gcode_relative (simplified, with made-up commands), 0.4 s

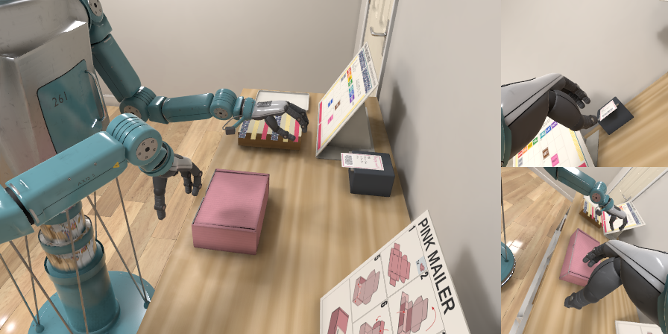R 418 -156 972, -1 -3 -100, 35 94 -4, 81, tips 15 -1 125, 21 94 125, 4 94 125. L 648 213 954, 72 -2 -69, -69 1 -72, 28, tips 15 -26 125, 21 -68 126, 4 -68 125. Base. Camera 666 -773 1489, -13 82 -56, 99 15 1

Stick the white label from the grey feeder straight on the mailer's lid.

T1 G91 G1 X-0.6 Y-0.3 Z0.0 A0.0 B0.0 C0.0 S80.8
T2 G91 G1 X9.7 Y1.9 Z-1.4 A-0.1 B-1.0 C1.2 S27.9
